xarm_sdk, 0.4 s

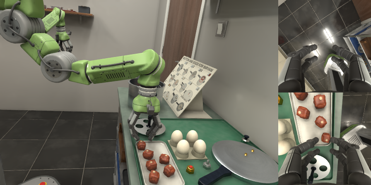R 296 -513 54, -5 -7 -100, -79 61 0, 30, tips 18 -23 147, 18 23 147, -18 22 147, -18 -22 147. L 465 436 193, 19 7 -98, 33 -94 0, 40, tips 18 28 147, 18 -28 146, -18 -28 146, -18 28 146. Base. Camera -147 -869 409, 70 63 -33, 69 -72 10
right.set_servo_cartesian([295.6, -513.3, 53.8, -179.9, -4.6, -127.5])
right.set_gripper_position(199)
right.move_thumb(18.4, -22.7, 146.8)
right.move_index(18.4, 22.8, 146.7)
right.move_middle(-18.4, 22.3, 146.6)
right.move_ring(-18.4, -21.9, 146.7)
left.set_servo_cartesian([464.5, 435.6, 193.2, -179.8, -11.9, 19.5])
left.set_gripper_position(268)
left.move_thumb(18.4, 27.9, 146.6)
left.move_index(18.4, -27.9, 146.5)
left.move_middle(-18.4, -27.9, 146.5)
left.move_ring(-18.4, 27.9, 146.5)
base.move(0.0, 0.0, 0.0)

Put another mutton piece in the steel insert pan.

right.set_servo_cartesian([293.5, -512.3, 35.7, -179.9, -4.6, -128.0])
right.move_index(18.4, 22.9, 146.6)
right.move_middle(-18.4, 22.4, 146.6)
right.move_ring(-18.4, -22.2, 146.8)
left.set_servo_cartesian([464.6, 435.6, 193.1, -179.7, -11.9, 19.5])
left.set_gripper_position(271)
left.move_thumb(18.4, 28.1, 146.7)
left.move_index(18.4, -28.2, 146.5)
left.move_middle(-18.4, -28.2, 146.5)
left.move_ring(-18.4, 28.2, 146.5)
